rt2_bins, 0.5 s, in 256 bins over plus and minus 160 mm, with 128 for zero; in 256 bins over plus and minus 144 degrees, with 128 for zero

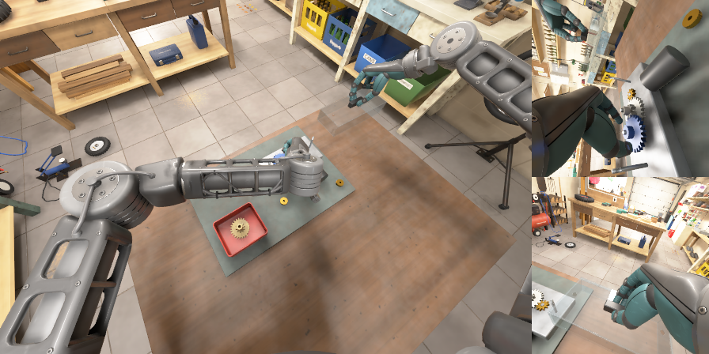R 652 -359 184, -13 29 -95, 91 41 0, 10, tips 15 35 124, 23 60 125, 7 59 125, -10 43 56. L 532 -109 87, 41 42 -81, -74 68 -2, 22, tips 15 -21 125, 15 -72 126, 7 -44 74, -10 -41 66. Base. Head -8 64. Camera 221 -8 591, 44 -6 -90, -13 -99 0

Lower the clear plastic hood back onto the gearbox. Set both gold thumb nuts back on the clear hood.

0 120 147 128 128 128 128 255 128 128 128 128 128 128 128 128 128 128 128 128 91 134 160 119 133 134 199 128 127 128 128 128 128 128 128 128 128 128 128 128 128 128 128 128
